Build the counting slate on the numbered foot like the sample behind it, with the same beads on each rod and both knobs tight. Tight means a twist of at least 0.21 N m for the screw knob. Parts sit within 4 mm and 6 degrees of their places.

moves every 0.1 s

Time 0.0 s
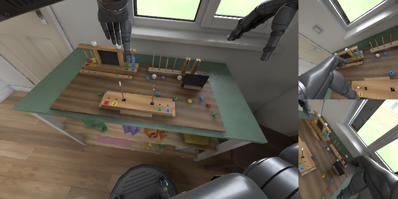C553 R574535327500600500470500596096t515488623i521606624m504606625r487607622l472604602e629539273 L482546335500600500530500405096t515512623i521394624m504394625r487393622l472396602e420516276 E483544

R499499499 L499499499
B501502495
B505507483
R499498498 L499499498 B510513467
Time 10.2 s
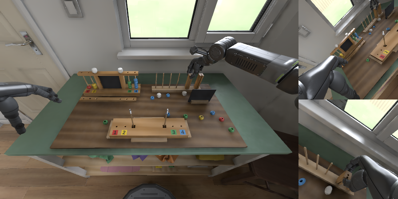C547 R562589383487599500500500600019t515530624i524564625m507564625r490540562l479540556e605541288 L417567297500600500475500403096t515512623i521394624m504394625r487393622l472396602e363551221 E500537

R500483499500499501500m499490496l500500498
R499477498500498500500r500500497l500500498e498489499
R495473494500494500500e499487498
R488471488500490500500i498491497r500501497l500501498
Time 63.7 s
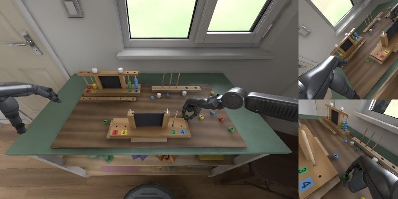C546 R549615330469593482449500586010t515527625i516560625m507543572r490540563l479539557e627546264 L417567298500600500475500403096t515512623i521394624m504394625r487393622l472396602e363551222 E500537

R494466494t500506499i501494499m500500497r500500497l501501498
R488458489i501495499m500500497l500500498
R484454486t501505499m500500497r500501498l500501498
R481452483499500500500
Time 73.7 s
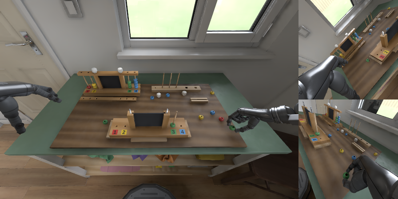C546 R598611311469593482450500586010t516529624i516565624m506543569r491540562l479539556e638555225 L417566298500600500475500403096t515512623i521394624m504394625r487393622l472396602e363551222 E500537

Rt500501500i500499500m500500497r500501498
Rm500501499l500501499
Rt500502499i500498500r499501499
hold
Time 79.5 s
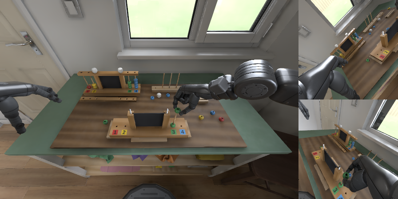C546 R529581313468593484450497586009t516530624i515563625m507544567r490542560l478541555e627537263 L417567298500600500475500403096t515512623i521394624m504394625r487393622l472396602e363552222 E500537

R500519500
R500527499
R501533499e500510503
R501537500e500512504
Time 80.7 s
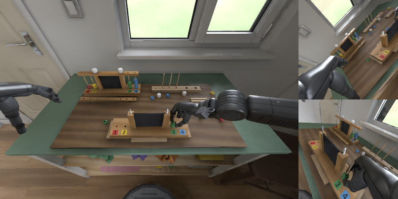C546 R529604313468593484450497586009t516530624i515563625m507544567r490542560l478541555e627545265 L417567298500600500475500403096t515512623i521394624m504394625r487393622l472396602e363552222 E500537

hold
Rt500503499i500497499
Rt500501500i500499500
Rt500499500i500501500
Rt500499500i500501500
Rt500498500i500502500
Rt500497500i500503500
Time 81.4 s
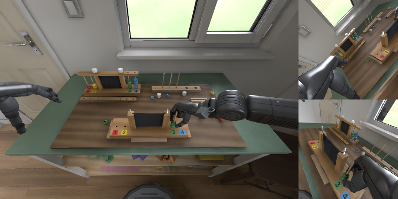C546 R529603313468593484450497586011t515528624i515565625m507544568r490542560l478541555e627545265 L417567298500600500475500403096t515512623i521394624m504394625r487393622l472396602e363552222 E500537

Rt500496500i500504500
R501499500t500496500m500500502r500500502l500500502
Ri500503500r500498503
Rm500501503r500498503
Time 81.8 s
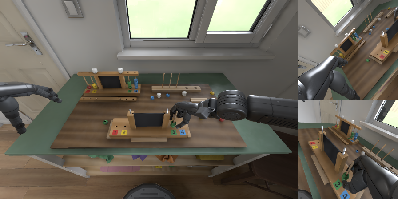C546 R529603313468593484450497586018t515524624i515569625m507544569r490541562l478541556e627545265 L417567298500600500475500403096t515512623i521394624m504394625r487393622l472396602e363552222 E500537

Rm500500502r500499503l500500502
Rm500500502
R501498499m500500502r500500502
Rm500500502l501499501
R501497500m500500502r500500501
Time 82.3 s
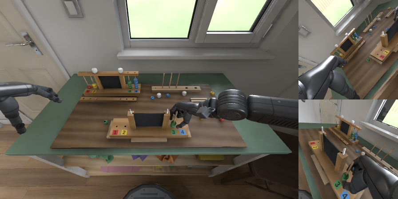C546 R529603313468593484450497586019t515524624i515570625m507544572r490540565l478540558e627545265 L417567298500600500475500403096t515512623i521394624m504394625r487393622l472396602e363552222 E500537

R507491503
R513483509m500500502l500499501
R514476519500502500500
R507474528500505500500
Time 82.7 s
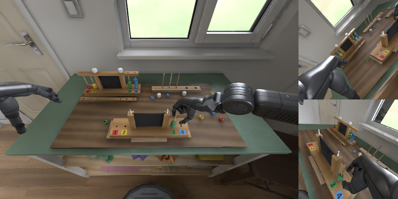C546 R532599315468593485450497587019t515523624i515570625m507544574r490540566l478539559e628543263 L417567298500600500475500403096t515512623i521394624m504394625r487393622l472396602e363552222 E500537

R486478533499507500500e482483525
R464484532499508500500l501500500
R448492524499508499500
R442495518499508499500
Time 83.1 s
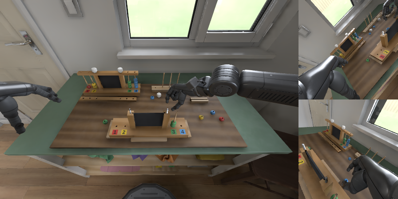C547 R522591328467593487459499591019t515523624i515570625m507544575r490540566l479539560e617536276 L417566297500600500475500403096t515512623i521394624m504394625r487393622l472396602e363551222 E500537

R440498511499508500500e449486543
R440500507500509500500
R441500504500509500500
R440501501499509500500
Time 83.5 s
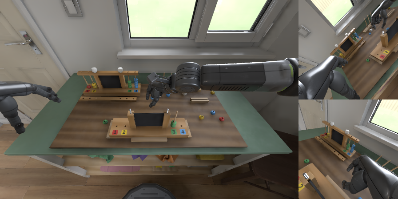C547 R498591332466594489470500595019t515523624i515570625m507544575r490540566l479539560e597532291 L417566297500600500475500403096t515512623i521394624m504394625r487393622l472396602e363551222 E500537

R441503498499509500500e441497526
R440504496499508500500e439496521
R441505493500508500500e437500517
R441507490500509500500e435504513
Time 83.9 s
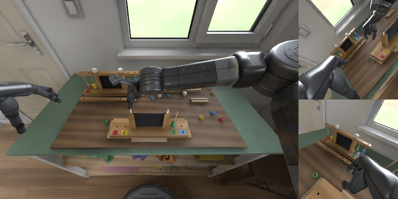C547 R474593332466594491481502598019t515523624i515570625m507544575r490540566l479539560e573531301 L418567298500600500475500403096t515512623i521394624m504394625r487393622l472396602e364552222 E500537

R443511486499509500500e437505508
R446511483499508501500e438507503
R454519478499508501500e450527504
R464523476500507501500e460543504
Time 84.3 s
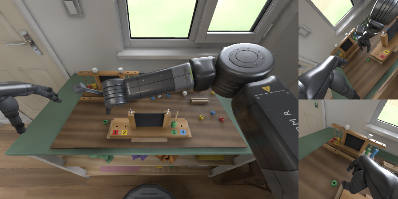C546 R452598325465593494492504600019t515523624i515570625m507544575r490540566l479539560e550536303 L418567298500600500475500403096t515512623i521394624m504394625r487393622l472396602e364551222 E500537

R480528482500505500500e474547503
R492524491500503500500e488538501
R500516497e497523501
hold
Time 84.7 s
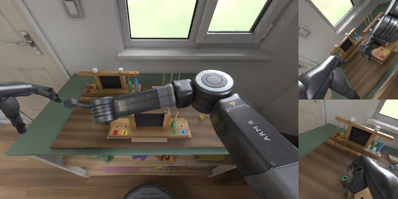C546 R447608321465593495497504600019t515523624i515570625m507544575r490540566l479539560e544551304 L418567298500600500475500403096t515512623i521394624m504394625r487393622l472396602e364552222 E500537

hold
hold
hold
hold
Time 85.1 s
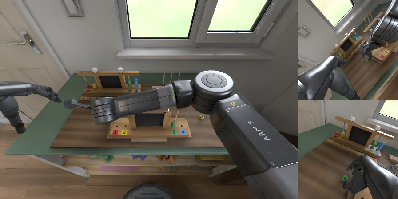C547 R447608321464593495497504600019t515523624i515570625m507544575r490540566l479539560e544551304 L418566297500600500475500403096t515512623i521394624m504394625r487393622l472396602e364551222 E500537

R501507499e499513500
R501514499e500524499
R501517499e500527499
R501513500e500521498
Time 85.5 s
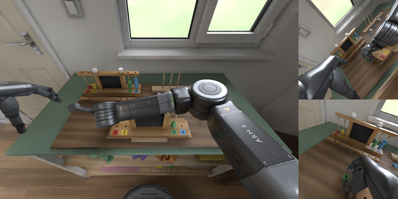C547 R447613321464593495497504600019t515523624i515570625m507544575r490540566l479539560e544558304 L418567298500600500475500403096t515512623i521394624m504394625r487393622l472396602e364551222 E500537

R501509499e499517499
R501504499e499513499
R501502499
hold
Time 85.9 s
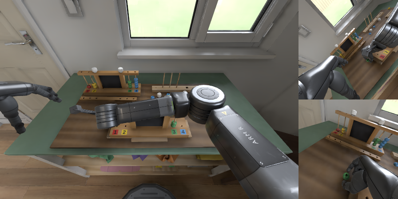C547 R447615321464593495497504600019t515523624i515570625m507544575r490540566l479539560e544563303 L418566297500600500475500403096t515512623i521394624m504394625r487393622l472396602e364551222 E500537

hold
Rt500502500i500499500
Rt500504500i500496500e499504499
R501499499t500504500
Rt500504500e499507499
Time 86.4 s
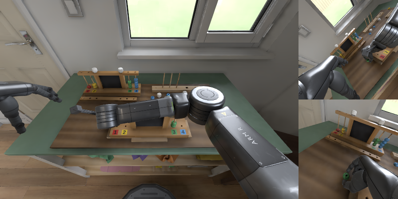C547 R447615321464593495497504600014t515527624i516567625m507544575r490540566l479539560e544564303 L418566297500600500475500403096t515512623i521394624m504394625r487393622l472396602e364551222 E500537

Rt500504500i500496500
Ri500496500
Rt500504500
Rt500499500i499500500
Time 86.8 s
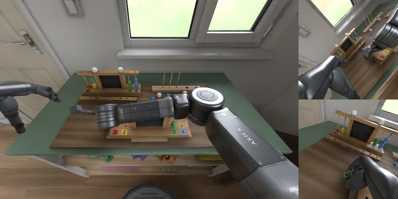C547 R447615321464593495497504600010t515530624i515565626m507544575r490540566l479539560e545565303 L418566297500600500475500403096t515512623i521394624m504394625r487393622l472396602e364551222 E500537

Rt500503499i500496499m500500499r500500499l500500499
Rt500506498i501493498m500500497r500500497l500500497
hold
Rt500507498m500500497r500500497
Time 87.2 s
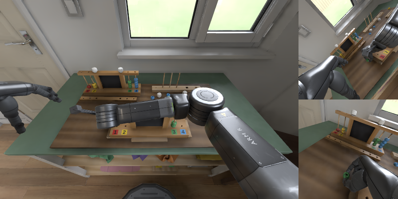C547 R447615321464593495497504600009t515530624i516564625m507544572r490540563l479539557e545565303 L418566297500600500475500403096t515512623i521394624m504394625r487393622l472396602e364551222 E500537

Rt500504499i500496499m500500497r500500497l501501498
Rt500503499i500497499m500500497l501501498
Rm500500497r500501498l500501498
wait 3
R501497499
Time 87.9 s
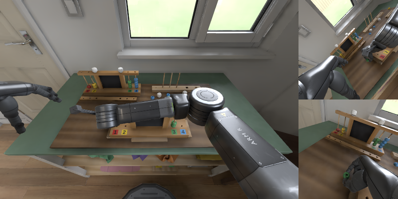C547 R447615321464593495497504600009t515530624i515564625m507544568r490541560l478540554e545565303 L418566297500600500475500403096t515512623i521394624m504394625r487393622l472396602e364551222 E500537

R501489499e499501499
R502480501
R508470507500498500500
R518464514500496500500
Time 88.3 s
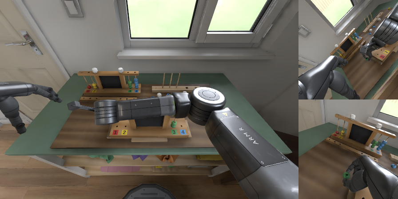C547 R448609322465593495496504600009t515530624i515564625m507544568r490541560l478540554e546564304 L418567298500600500475500403096t515512623i521394624m504394625r487393622l472396602e364551222 E500537

R531461518500495500500
R541464516500495501500e542481504
R548466513500495501500e549482501
R551468509500494500500e551485497
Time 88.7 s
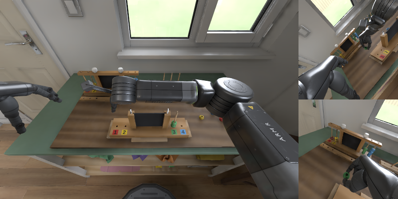C547 R462595328464593493490504599009t515530624i515564625m507544568r490541560l478540554e562557305 L418566297500600500475500403096t515512623i521394624m504394625r487393622l472396602e364551222 E500537

R552470504500494500500e551487493
R553472501500494500500e551489490
R553474499500494500500e551490486
R554475497500494500500
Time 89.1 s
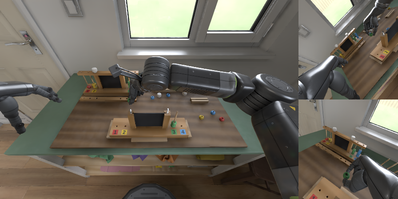C547 R480585329465593490483504598009t515530624i515564625m507544568r490541560l478540554e583552301 L418566297500600500475500403096t515512623i521394624m504394625r487393622l472396602e364551222 E500537

R555476494500494500500
R556477491500494500500
R555478488500494500500
R554480485499494499500t500505499i501495499
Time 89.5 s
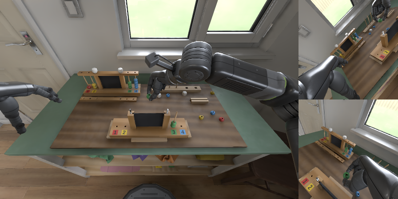C547 R504575327466593488474503596009t515530624i515564625m507544568r490541560l478540554e602551291 L418567298500600500475500403096t515512623i521394624m504394625r487393622l472396602e363552222 E500537

R554483481499495499500m500500499r500501499e544495465
R552487477500495500500t500506499i501494499l500500499e543497460
R544498473500495500500m500500498r500501498l500501498
R534509472500495500500t500506499
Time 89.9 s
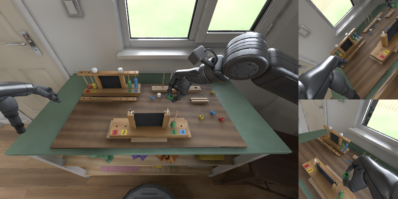C546 R524571318467593486467503594009t515530624i516564625m507544567r490542559l478540554e619550276 L417566298500600500475500403096t515512623i521394624m504394625r487393622l472396602e363552222 E500537

R519518480499496500500m500500498
R508520490t500505499i500495499
R501514497t500503499i500497499m499500500l501500501
Rm499500502r500500501l501499501
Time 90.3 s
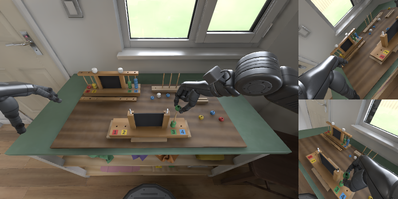C546 R529578313468593484464504593009t515530624i515564625m507544565r490542558l478541553e625554269 L417567298500600500475500403096t515512623i521394624m504394625r487393622l472396602e363552222 E500537

Rr500500502
Rm500500502l500499501
hold
R501501500501500500500
R501503499502500501500
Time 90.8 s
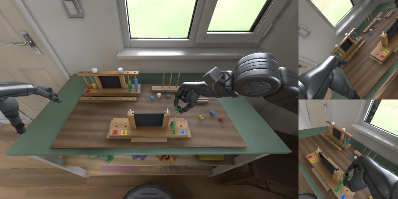C546 R529578313468593484464504593009t515530624i515565625m506544567r490542560l478540554e625554269 L417567298500600500475500403096t515512623i521394624m504394625r487393622l472396602e363552222 E500537

R501506498502500502500
R501508499
R501511500
R501516500
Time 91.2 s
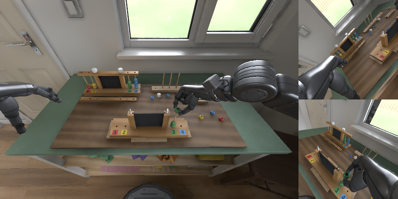C546 R529581313466593486464501593009t515530624i515565625m506544567r490542560l478540554e626556268 L417567298500600500475500403096t515512623i521394624m504394625r487393622l472396602e363552222 E500537

R501521499
R500524499
R500526499
R500527499
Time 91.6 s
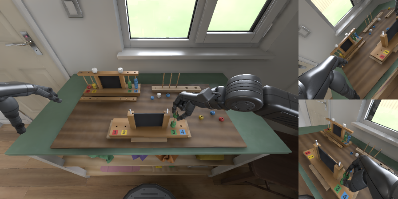C546 R529591313466593485464501593009t515530624i515565625m506544567r490542560l478540554e626560266 L417567298500600500475500403096t515512623i521394624m504394625r487393622l472396602e363552222 E500537

R501524499
R501518500501500500500
R501511500
hold
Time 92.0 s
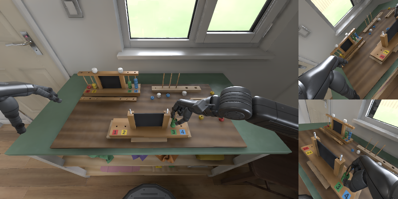C546 R529599313466593486464501593009t515530624i515565625m506544567r490542560l478540554e627563265 L417567298500600500475500403096t515512623i521394624m504394625r487393622l472396602e363552222 E500537

hold
hold
Rt500502500
Rt500501500i500499500
Rt500499500i500501500
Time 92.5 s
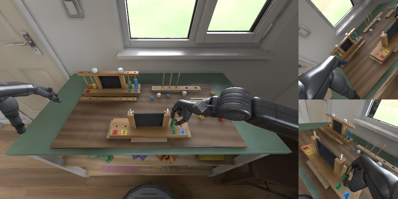C546 R529599313466593486464501593010t515530624i515565625m506544567r490542560l478540554e627563265 L417567298500600500475500403096t515512623i521394624m504394625r487393622l472396602e363552222 E500537

Rt500499500i500502500
Rt500498500i500502500
Rt500497500i500503500
Rt500496500i500503500m500500502r500499502l500500501
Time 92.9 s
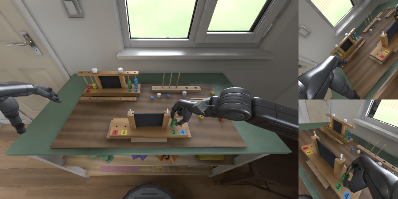C546 R529599313466593486464501593012t515528624i515567625m506544567r490542560l478540554e627563265 L417567298500600500475500403096t515512623i521394624m504394625r487393622l472396602e363552222 E500537

Rt500496500i500503500r500500502l500499502
Rm500500502r500500502l501498503
Rt500498500m500500502r500500502l501499503
Rm500500502
Rm500500502r500500502
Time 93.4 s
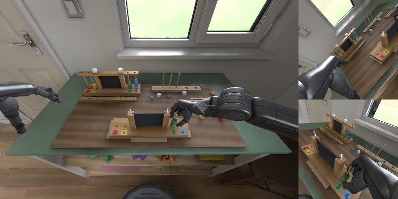C546 R529599313466593486464501593018t515524624i515570625m506544571r490541563l479539558e627563265 L417567298500600500475500403096t515512623i521394624m504394625r487393622l472396602e363552222 E500537

R500498500m500500502r500500502l500500501
Rm500500502l500500501
R502497500m500500502r500499501l500500501e500495500
R508491502m500500502r500499501
